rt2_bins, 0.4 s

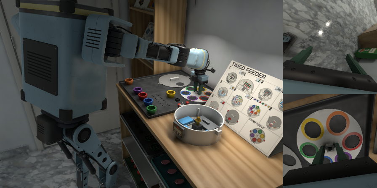R 593 -414 824, -1 -1 -100, -51 -86 1, 35. L -17 321 458, -62 17 -76, -26 87 41, 110. Base. Camera -585 -829 1454, 71 52 -47, 58 -81 -1

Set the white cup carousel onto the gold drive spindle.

0 128 128 127 128 128 128 215 128 128 128 128 128 128 0 128 128 128
